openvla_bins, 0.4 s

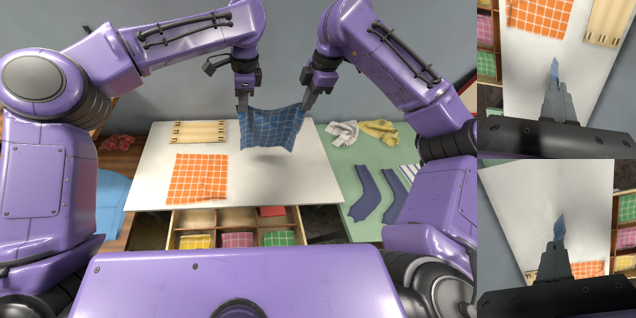R 215 -170 504, 0 53 85, 4 85 -53, 2. L 13 -163 500, 0 53 85, -4 -85 53, 2. Base. Camera 749, 0 -53 -85

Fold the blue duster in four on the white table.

128 128 128 128 128 128 0 128 128 128 128 128 128 0 128 128 128
